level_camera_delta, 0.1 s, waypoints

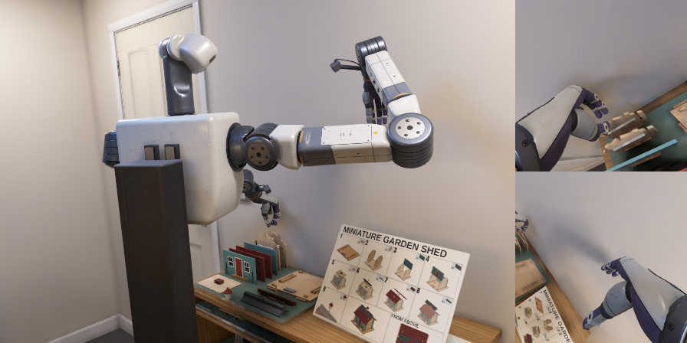R 339 78 1310, 0 100 0, 38 0 92, 96, tips 15 -12 123, 21 106 124, 4 106 125, -13 107 122, -28 104 102. L 24 478 1716, 3 100 3, -72 5 -69, 13, tips 15 -33 124, 24 -61 125, 6 -61 126, -10 -40 66, -22 -39 60. Base. Camera 668, -1 15 99, 100 7 0

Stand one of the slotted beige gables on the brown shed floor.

R500500500 L502513502500500500499t500499500i500500500m500500500r500500499l500500500 B500499500
